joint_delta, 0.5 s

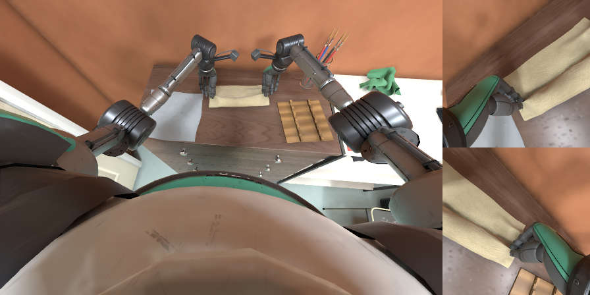R joints 58 10 -53 45 43 -72 16, 586 -116 190, -41 -8 -91, 90 16 -41, 0, tips 15 41 126, 22 53 126, 3 50 126, -12 47 122, -28 49 109. L joints 42 11 -35 65 23 -86 35, 542 123 187, -42 -8 -90, -89 -16 43, 0, tips 15 -40 126, 22 -52 126, 5 -50 126, -13 -47 122, -28 -49 109. Torso joints 355. Base. Head 9 66. Camera 72 9 719, 38 6 -92, 15 -99 0

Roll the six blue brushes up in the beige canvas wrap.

R566405505288515540425501t501514495i499490497m501497498r500501500l500500500 L542474504405514513471500t501486495i499509497m500502499r500500500l500500500 B500500500 E499500
